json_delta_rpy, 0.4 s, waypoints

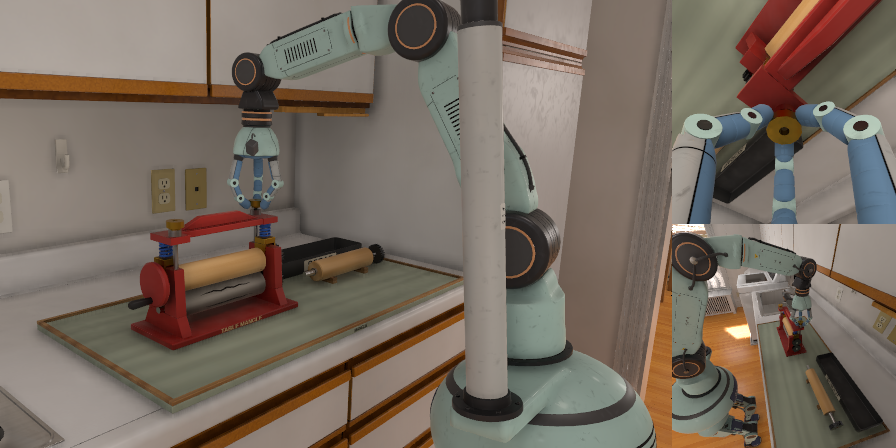R 489 96 224, 0 0 -100, 97 23 0, 23, tips 0 -19 146, 17 10 146, -17 10 146. Base. Camera -379 868 426, 63 -75 -21, -76 -65 4

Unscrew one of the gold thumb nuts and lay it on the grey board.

{"arm": {"position": {"x": -0.4, "y": -0.2, "z": 1.1}, "rotation": {"roll": 0.1, "pitch": -0.1, "yaw": 51.8}, "grip": 0.06, "thumb": {"thumb_x": 0.0, "thumb_y": 12.4, "thumb_z": -6.2}, "index": {"index_x": -15.7, "index_y": -9.7, "index_z": -8.5}, "middle": {"middle_x": 17.3, "middle_y": -10.1, "middle_z": -9.7}}}
